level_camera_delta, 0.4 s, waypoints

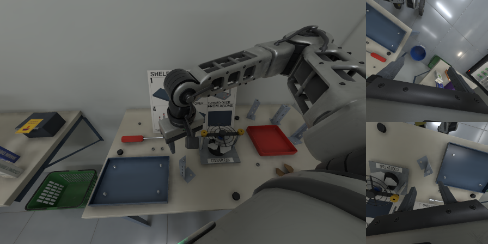R -4 339 224, -1 100 0, -88 0 -47, 55. L -458 187 63, 0 100 0, -90 0 -44, 110. Base. Head -26 46. Camera 497, 0 72 70, 100 0 0

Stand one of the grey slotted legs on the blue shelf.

R504500480499482499500 L500500500 B500500500 E499499
